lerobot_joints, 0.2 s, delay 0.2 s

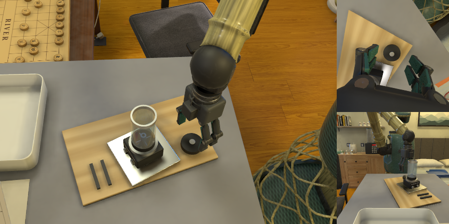R joints 152 15 33 120 -37 -49 29, 595 -62 92, 0 0 -100, -37 93 0, 79. Torso joints 475. Camera 808 364 813, -17 -55 -81, -98 21 7
{"j1.pos": 152.0, "j2.pos": 15.4, "j3.pos": 32.5, "j4.pos": 119.7, "j5.pos": -36.7, "j6.pos": -49.2, "j7.pos": 29.1, "grip.pos": 70, "t1.pos": 475.2}

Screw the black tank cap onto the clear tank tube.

{"j1.pos": 148.8, "j2.pos": 16.6, "j3.pos": 33.4, "j4.pos": 120.5, "j5.pos": -41.4, "j6.pos": -47.6, "j7.pos": 20.1, "grip.pos": 70, "t1.pos": 475.3}
